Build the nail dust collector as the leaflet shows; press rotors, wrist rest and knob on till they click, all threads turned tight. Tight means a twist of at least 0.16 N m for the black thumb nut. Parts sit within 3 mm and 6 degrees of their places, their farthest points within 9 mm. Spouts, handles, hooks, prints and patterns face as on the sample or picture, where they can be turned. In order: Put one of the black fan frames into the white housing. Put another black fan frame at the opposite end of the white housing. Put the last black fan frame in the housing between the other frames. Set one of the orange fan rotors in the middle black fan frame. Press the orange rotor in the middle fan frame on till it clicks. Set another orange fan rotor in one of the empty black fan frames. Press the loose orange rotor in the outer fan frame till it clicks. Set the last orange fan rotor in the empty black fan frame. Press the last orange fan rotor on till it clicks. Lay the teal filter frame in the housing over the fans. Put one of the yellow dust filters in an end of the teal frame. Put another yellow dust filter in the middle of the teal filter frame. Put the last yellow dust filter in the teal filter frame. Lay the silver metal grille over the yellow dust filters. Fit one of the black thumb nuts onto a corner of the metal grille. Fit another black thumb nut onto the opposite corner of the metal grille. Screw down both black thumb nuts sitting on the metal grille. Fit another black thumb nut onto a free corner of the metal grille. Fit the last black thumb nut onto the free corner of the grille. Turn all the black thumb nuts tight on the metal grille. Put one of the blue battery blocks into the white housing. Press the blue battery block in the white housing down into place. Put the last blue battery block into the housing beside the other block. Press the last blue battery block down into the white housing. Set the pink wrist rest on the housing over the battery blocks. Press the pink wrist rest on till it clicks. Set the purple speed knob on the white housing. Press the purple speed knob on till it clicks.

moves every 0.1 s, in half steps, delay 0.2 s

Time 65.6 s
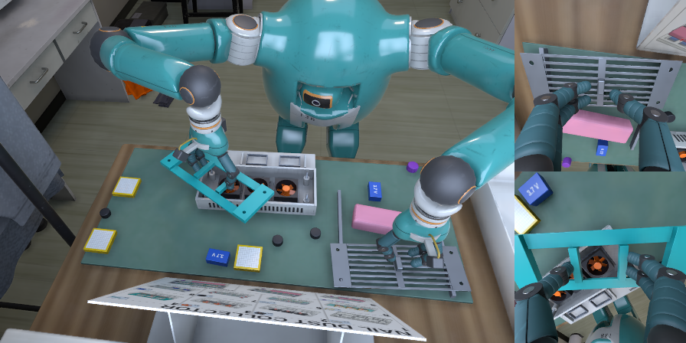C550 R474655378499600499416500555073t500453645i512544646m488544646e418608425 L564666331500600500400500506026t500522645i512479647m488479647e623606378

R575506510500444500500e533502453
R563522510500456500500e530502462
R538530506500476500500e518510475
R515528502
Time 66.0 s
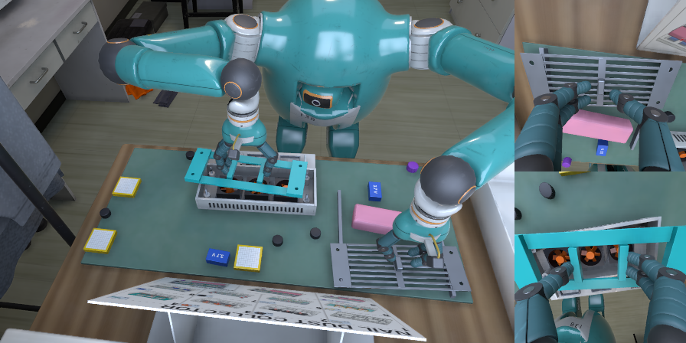C550 R491657380499600498401499514073t500453645i512544646m488544646e426609414 L564666331500600500400500506026t500522645i512479647m488479647e623606378

R503518500
hold
hold
hold
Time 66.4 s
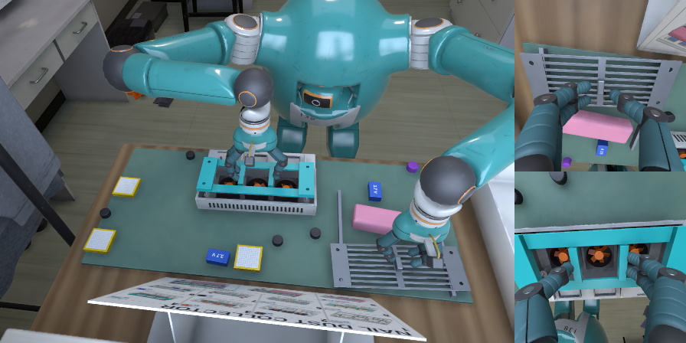C550 R493661381499600498401499511073t500453645i512544646m488544646e427611413 L564666331500600500400500506026t500522645i512479647m488479647e623606378

R499500501501500499500
R499504501503500497500
R500508500
R500512500
R501516501
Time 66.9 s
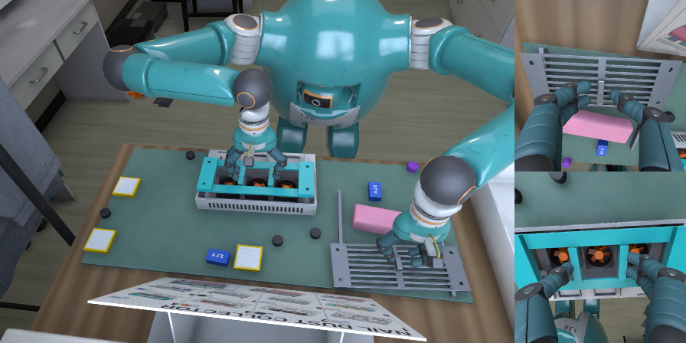C550 R493661381500600500401500511073t500453645i512544646m488544646e426612413 L564666331500600500400500506026t500522645i512479647m488479647e623606378

R501520501
R500520500
R500520500
R500516500
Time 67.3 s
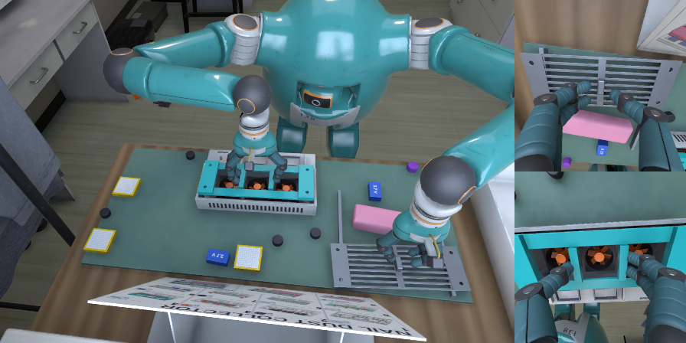C550 R493665381500600500401500511073t500453645i512544646m488544646e426613413 L564666331500600500400500506026t500522645i512479647m488479647e623606378

R500512500
hold
hold
hold
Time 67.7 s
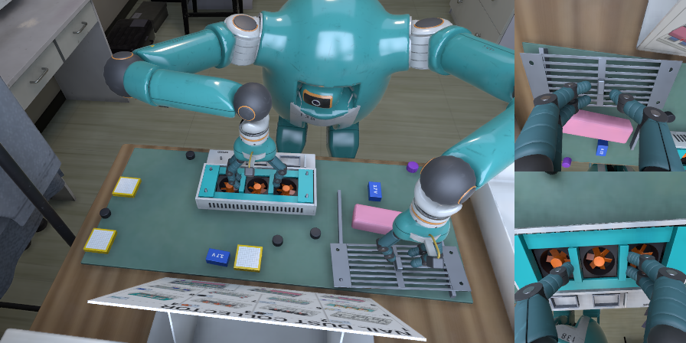C550 R493669381500600500401500511073t500453645i512544646m488544646e426615413 L564666331500600500400500506026t500522645i512479647m488479647e623606378

R500502500t500517499i500486499m500486499
Rt500500501i500500501m500500501
R500502500t500499500i500501500m500501500
Rt500498500i500503500m500503500
Rt500497500i500503500m500504500
Rt500495500i500506500m500507500
R500500500t500496500m500507500
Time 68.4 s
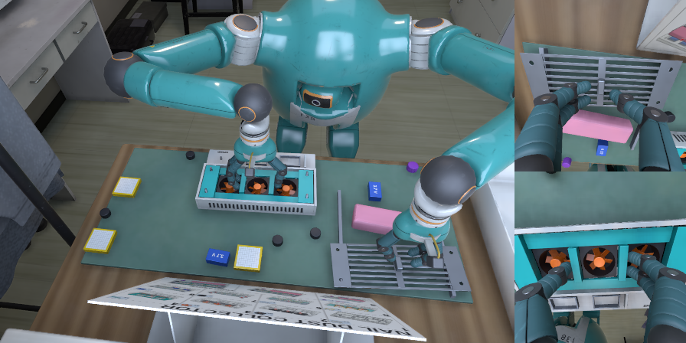C550 R493669381500600500401500511080t500450645i512547647m488546647e426615413 L564666331500600500400500506026t500522645i512479647m488479647e623606378

R500494500t500498500m500504500
R497484500m500501500
R487474501t500501500
R462466503500502500500
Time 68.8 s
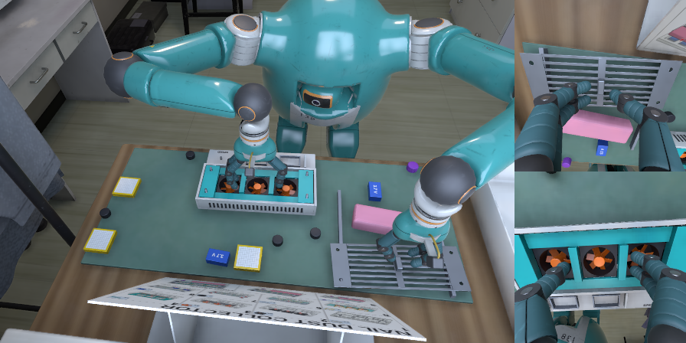C550 R493667381500600500401500511088t500446645i512551647m488552647e426614413 L564666331500600500400500506026t500522645i512479647m488479647e623606378

R437464506
R416474506
R406488507e454486577
R401496507501502499500e460486580
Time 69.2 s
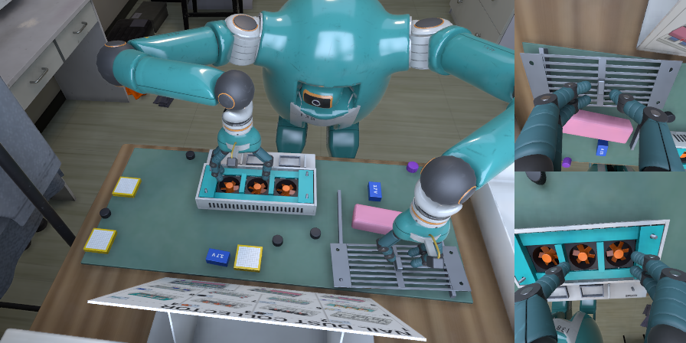C550 R480661382501600500401501512087t500447645i512552647m488552647e418611423 L564666331500600500400500506026t500522645i512479647m488479647e623606378

R402496508
R400496510
R399498508
R401498507500502500500
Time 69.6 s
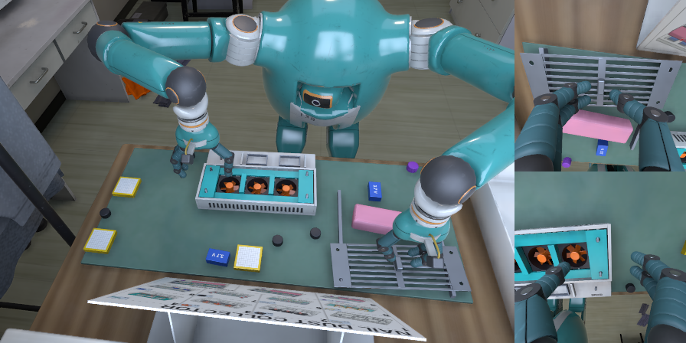C550 R458659384501600500401501513087t500447645i512552647m488552647e410609441 L564666331500600500400500506026t500522645i512479647m488479647e623606378

R402496506
R401496507
R402498508501502501500
R402502508
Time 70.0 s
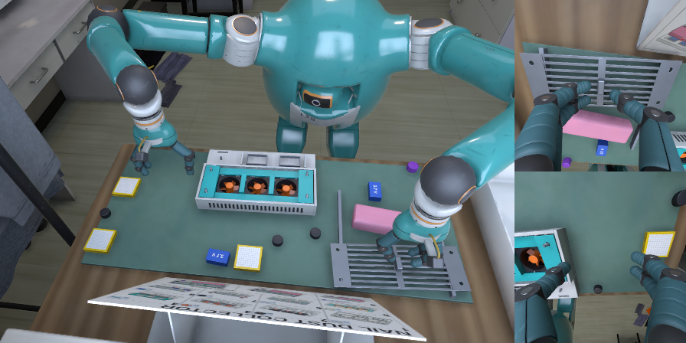C550 R436659385502600500401502514087t500447645i512552647m488552647e407607454 L564666331500600500400500506026t500522645i512479647m488479647e623606378

R406508507499502501500
R422522506
R442532504
R467534503500500500500
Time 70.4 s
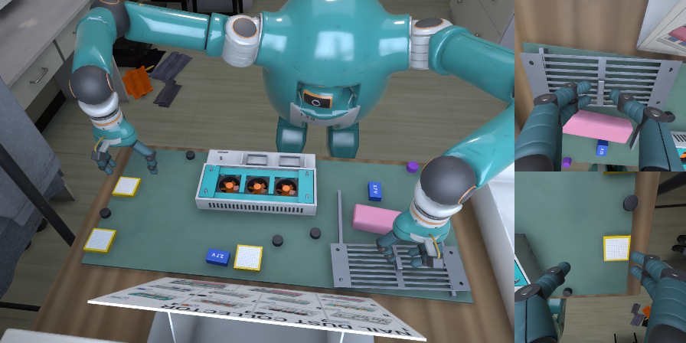C550 R415661387501600500401501515087t500447645i512552647m488552647e407606461 L564666331500600500400500506026t500522645i512479647m488479647e623606378

R490528501
R500516500
hold
hold
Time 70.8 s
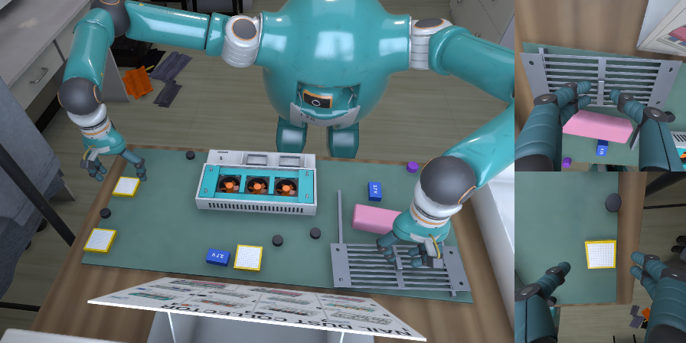C550 R411667387501600500401501515087t500447645i512552647m488552647e407606462 L564666331500600500400500506026t500522645i512479647m488479647e623606378

hold
R500500500t500505500i500495500m500495500
R500502500
Ri500495500m500495500
R500504500t500502500i500495500m500495500
Ri500495500m500495500
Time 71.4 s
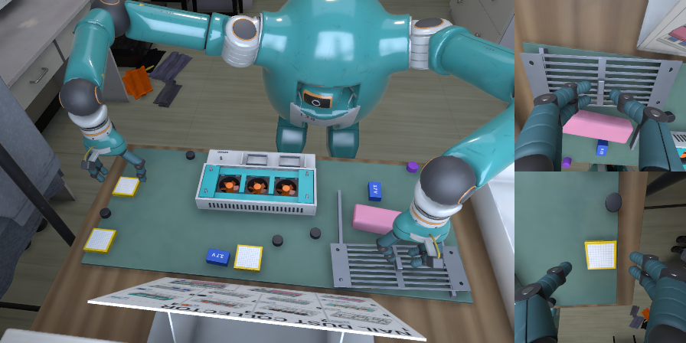C550 R411667387501600499401501515080t500451645i512548647m488548647e407606462 L564666331500600500400500506026t500522645i512479647m488479647e623606378

R501504499t500502500i500495500m500495500
R500508500t500503500i500495500m500495500
R499514501500502500500t500504500i500495500m500495500
R499526501t500504500i500495500m500495500
